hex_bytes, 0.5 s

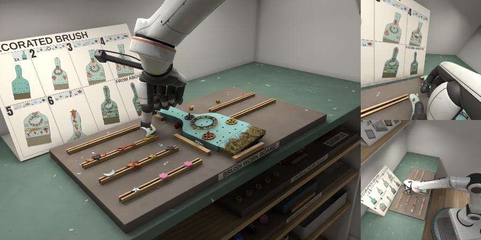R -96 353 798, -17 98 12, 15 -9 98, 14, tips 24 41 155, 24 91 157, 9 62 105, -14 57 94, -30 56 84. Base. Camera 1205, -2 41 91, 100 4 0

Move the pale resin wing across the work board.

7E57ED80C75E8A0C5AE63800800800800800800800800800800800800800800800800800800
